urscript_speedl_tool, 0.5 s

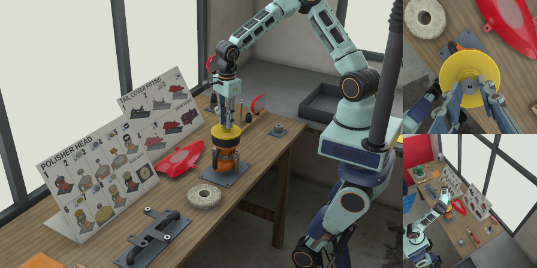R 83 859 1549, 0 100 0, -58 0 82, 29. Base. Camera 1093, -1 51 86, 100 1 0

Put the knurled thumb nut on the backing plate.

speedl(in_tool([-0.002, -0.001, 0.000, -0.01, 0.00, 2.04]), a=5)
rq_move(211)
set_base([0.000, 0.000, 0.000])
